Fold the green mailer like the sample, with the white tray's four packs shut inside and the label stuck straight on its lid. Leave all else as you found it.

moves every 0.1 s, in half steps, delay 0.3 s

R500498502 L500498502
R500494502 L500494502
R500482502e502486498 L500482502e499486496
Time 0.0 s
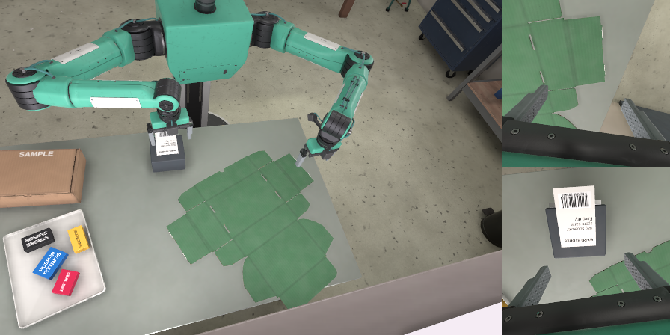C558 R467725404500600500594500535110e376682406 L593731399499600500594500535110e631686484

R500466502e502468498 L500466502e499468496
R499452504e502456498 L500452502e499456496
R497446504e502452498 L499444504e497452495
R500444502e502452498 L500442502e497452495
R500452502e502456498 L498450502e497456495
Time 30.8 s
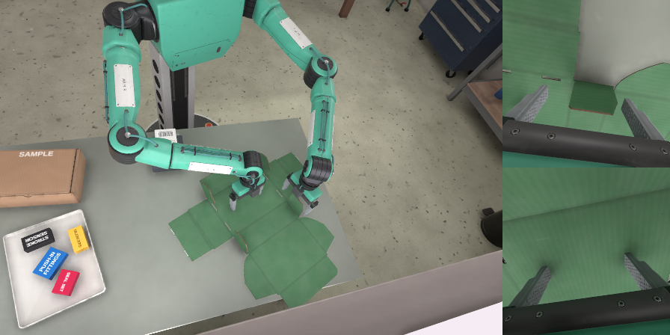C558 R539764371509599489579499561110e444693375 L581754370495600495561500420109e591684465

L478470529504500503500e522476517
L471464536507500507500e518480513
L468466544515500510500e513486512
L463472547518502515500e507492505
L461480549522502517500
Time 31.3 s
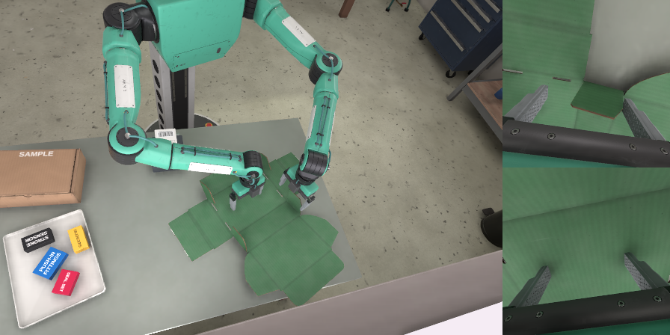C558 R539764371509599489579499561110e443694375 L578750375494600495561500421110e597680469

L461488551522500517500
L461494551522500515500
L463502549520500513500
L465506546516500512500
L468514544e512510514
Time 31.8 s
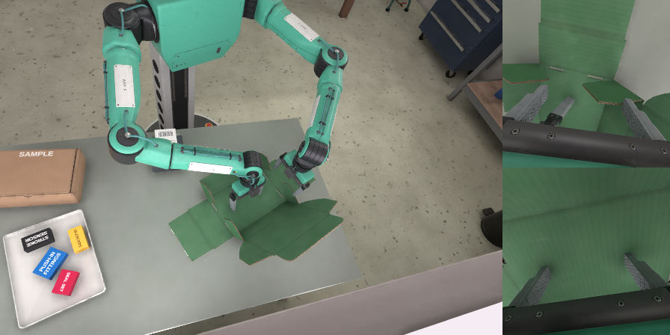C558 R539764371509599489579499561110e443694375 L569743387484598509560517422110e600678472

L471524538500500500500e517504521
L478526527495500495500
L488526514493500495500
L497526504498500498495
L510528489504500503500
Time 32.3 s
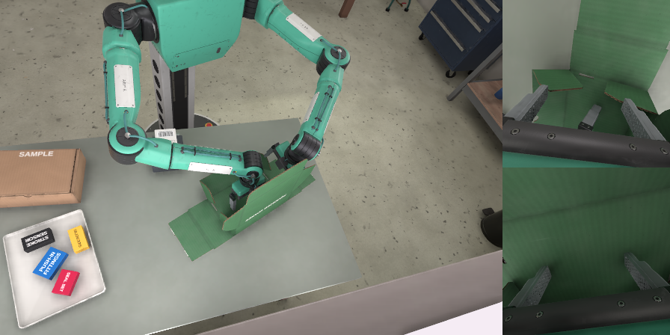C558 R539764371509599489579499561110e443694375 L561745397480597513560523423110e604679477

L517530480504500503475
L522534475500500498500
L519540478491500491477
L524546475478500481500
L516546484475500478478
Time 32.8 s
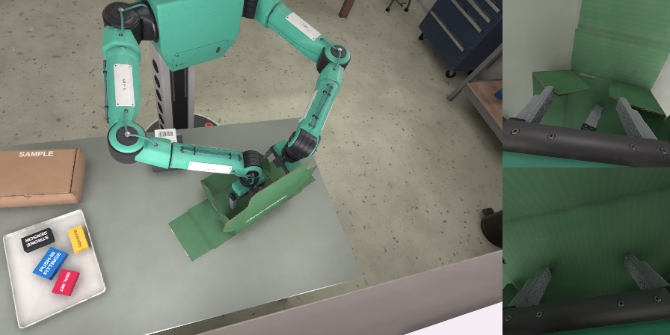C558 R539764371510599488579499561110e444694375 L561745396479597513559523423083e603680475

L514550490478500481500
L505540495486502488494
hold
L504532501
hold
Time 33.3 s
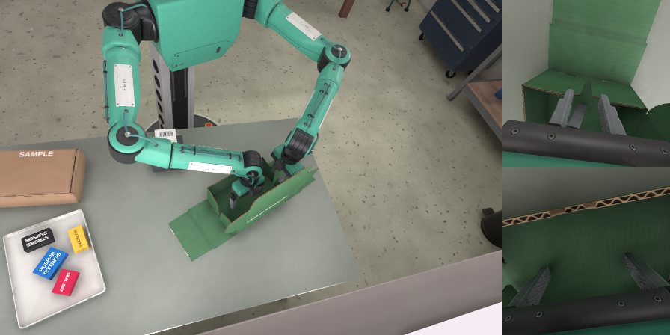C558 R539764371510599488579499561110e444694375 L565749391493600497561502421029e605679477

hold
hold
R494494499502500502460
R492452497502500502460
R493410491500500502460e485454490
R489392492498500500460e489440488
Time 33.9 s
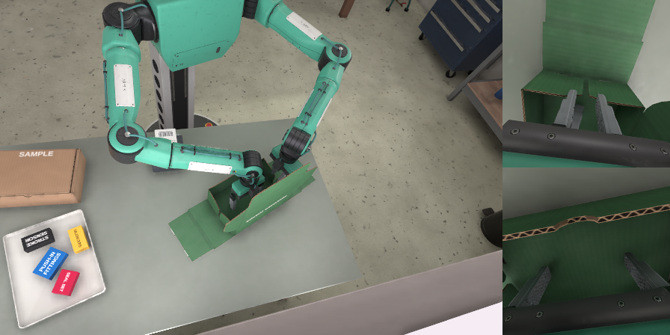C558 R539763371510599489579499561109e443694375 L565750391494600495561499420029e605679478

R474402480500500502460
R456422466501500504460
R436454451501502508470
R422480439501502510500
R414496436501500510500e438488496
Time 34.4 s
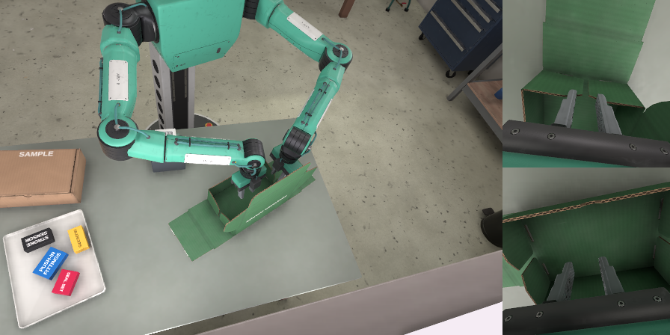C558 R534741368508599489579501561019e437682372 L565750391494600495560499420029e605679478

R412500433501500510500e440490498
R414506436501500510500e443496500
R416514436501502510500e445500503
R418524436499502510500e451500503
R420530437499500510500
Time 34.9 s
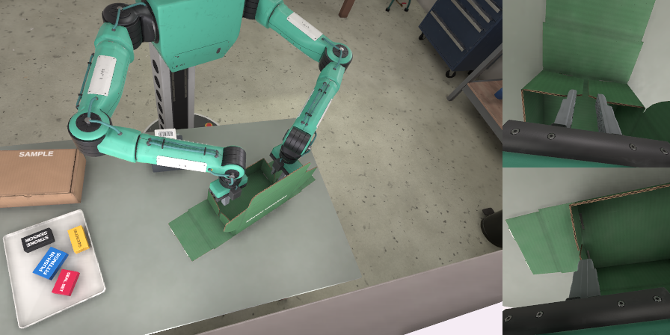C558 R513737352500599489579507560000e421679371 L565750391494600495560499420029e605679478

R420532437501500510500
R420536439501500510500
R423540441501500510500
R431552446501500510500
R455574464e495524503
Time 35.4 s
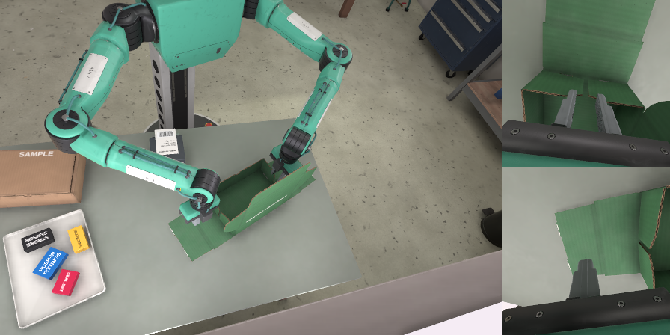C558 R491744335491599490579513560000e409680372 L565750391494600495560499420029e605679478

R480588483e510532501
R498572498e512526502
R505544505
R506520503
R504508503
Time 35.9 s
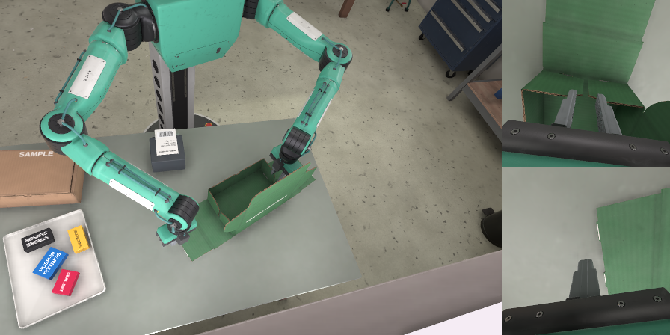C558 R478761325486599490578517560000e407686373 L565750391494600495560499420029e605679478

hold
hold
R515504510
R526502518
R528502520
R518500515500500500500
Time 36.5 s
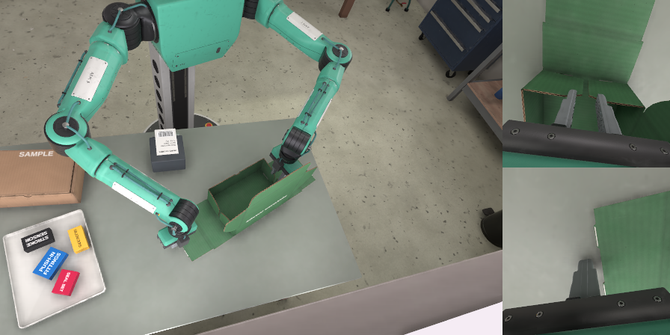C558 R479764325486598489578517560000e408687373 L564750391494600495560499420029e605679478

R511496508
R507490505
R507478505
R509466507502500498500
R515454510505500493500
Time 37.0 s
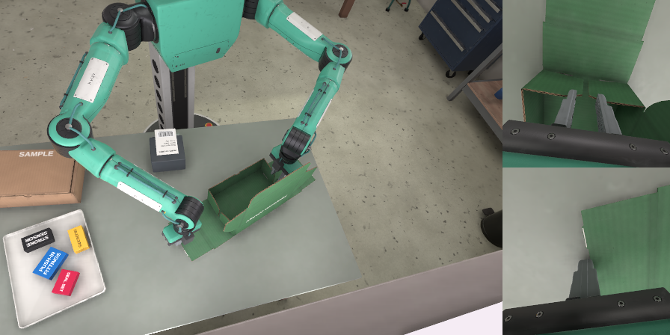C558 R482764328486598489578518559000e409687373 L564750391494600495560499420029e605679478

R522450513510500485500
R528450518517500478500
R532458520520500474500
R535468525522500471500
R539476527524500469500e485504504
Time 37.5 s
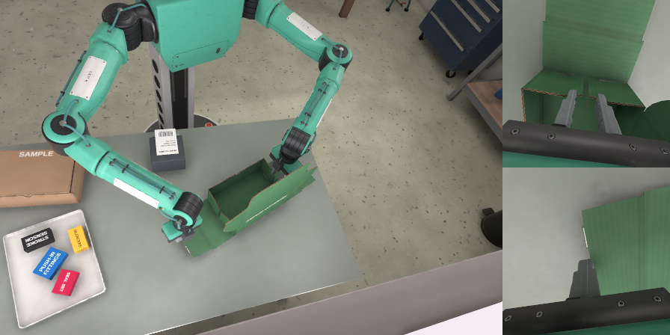C558 R483754329492599493579511560000e406684373 L564750391494600495560499420029e605679478

R539484527525500467500
R539492527524500469500
R535508525524500469500
R533522525525500467500
R524526519525500467500
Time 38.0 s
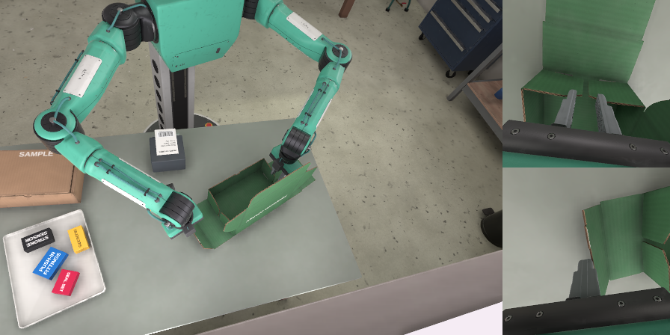C558 R491747335518598513578478559000e402686374 L564750391494600495560499420029e605679478

R518520515522500469522
R518516513522500469500
R524514517522500469540
R530514520522502471500
R533510525522502473527e509532507
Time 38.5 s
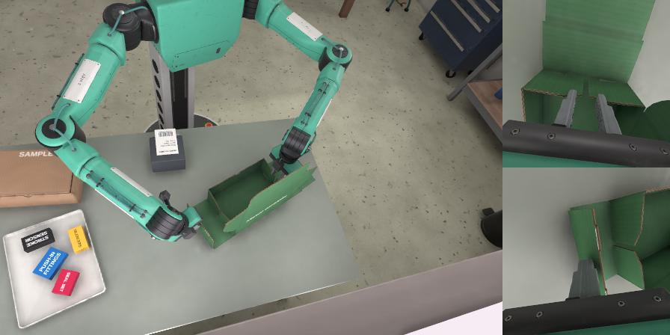C558 R497751340543584533567446551019e400696376 L564750391494600495560499420029e605679478

R537504527519500476500
R537500527513500482495
R529494522503500496500
R518486515492500511494
R522476515481498520500
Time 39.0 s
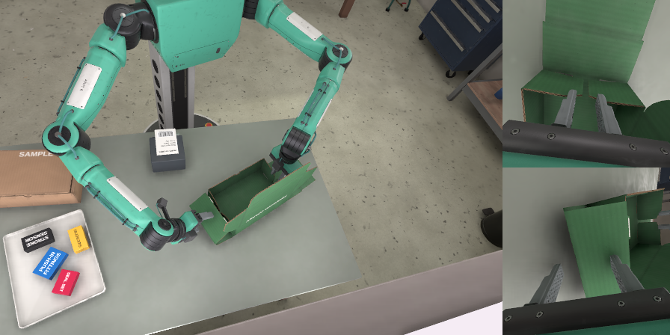C558 R505754345562563547550423538069e401704379 L564750391494600495560499420029e605679478

R526474520473500523500
R531472524468500524500
R535474527467502522500
R539478527465502519500
R539484527467504518497
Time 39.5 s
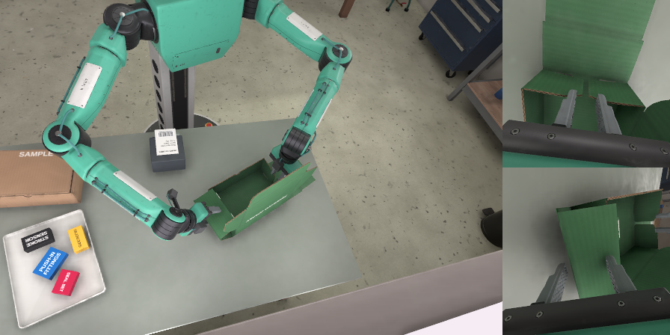C558 R510749349554575537558434547058e402697376 L564750391494600495560499420029e605679478

R526490518480502511500e521474491
hold
hold
R500500498500500500500
hold
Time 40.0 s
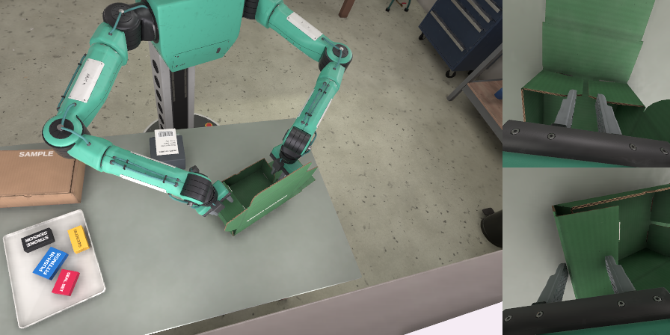C558 R518744356543589516568457559056e406690374 L565749391494600495560499420029e605679478

hold
R524514499483502506513
R541528496470504512505
R533538498467504520500
R510540497468508524489
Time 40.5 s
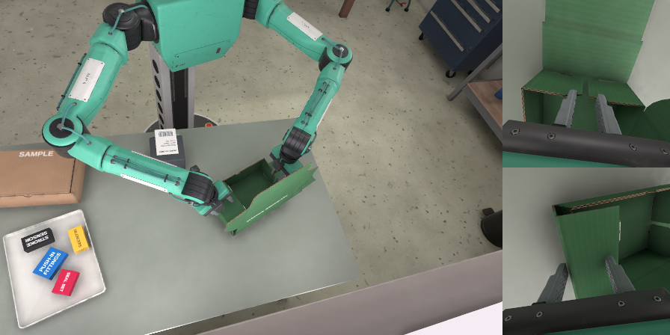C558 R519745355542590512569460560066e408689373 L564750391494600495560499420029e605679478

R495538495469510522500
R494540497469508518490
R489536494466508510486
R490534497468506500490
R492524497479504493464e488508502
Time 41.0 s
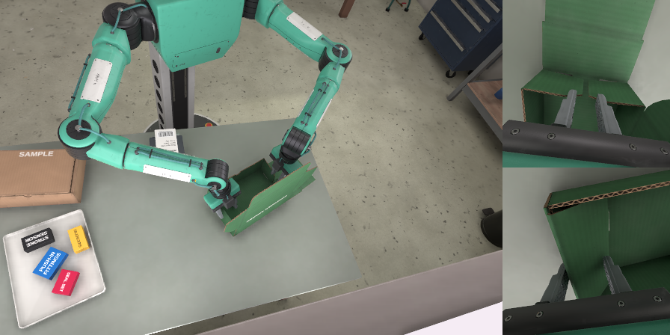C558 R521754354525595482578491562040e417687372 L564750391494600495560499420029e605679478

R494514499489500492500
R501512504497498494500
R501510504501498494500
R499506504505496491500
R500502502507494491500
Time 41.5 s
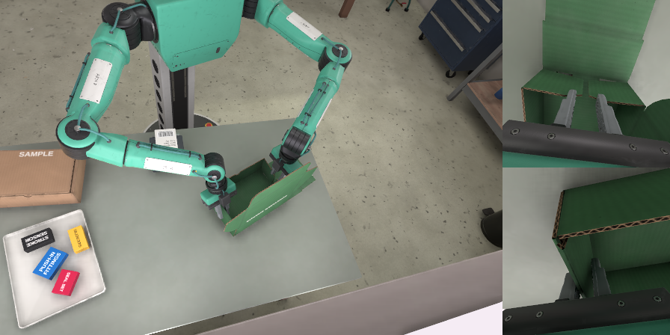C558 R519756352527590466579499561015e414688372 L564750391494600495560499420030e605679478

R500500502503496496500
R498498502500500502500
R498498502497502504500
R498498502497504506500
hold
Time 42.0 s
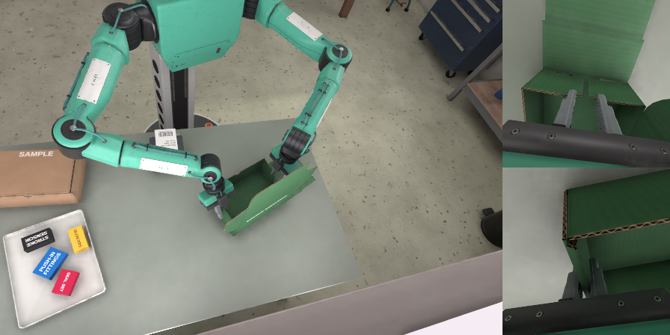C558 R518756352529590467578497562010e412688373 L564750391494600495560499420030e605679478

hold
hold
hold
hold
hold
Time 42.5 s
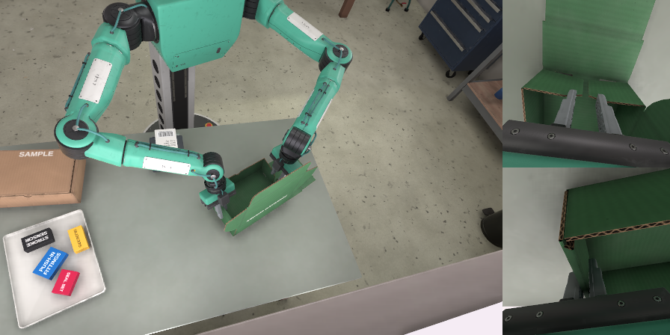C558 R518756352527590465579500561008e413688372 L564750391494600495560499420029e605679478

hold
R498518502500502500508
R498536502
R498554502502500502508
R498570502502500502500
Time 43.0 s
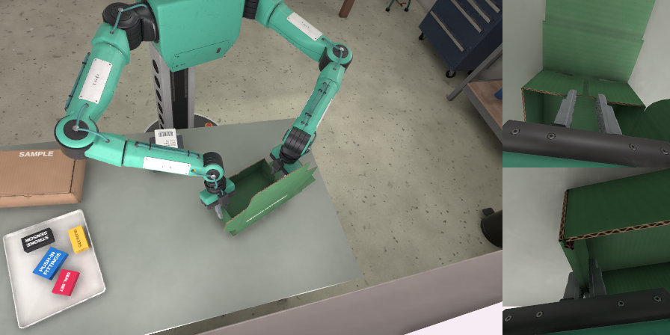C558 R518757352527589465579500561009e413688373 L564750391494600495560499420029e605679478

R498566500
R498548500e510514501
R498530500e504506501
R498512500e500502500
R500508500
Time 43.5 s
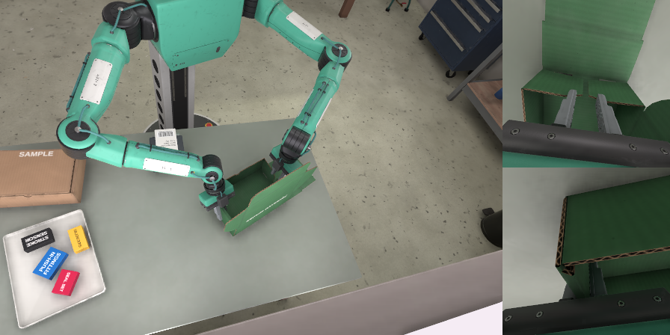C558 R518761352527589465579500561009e414690373 L564750391494600494560499420029e605679478

hold
hold
R500526502
R497544504
R497554504
R497562504
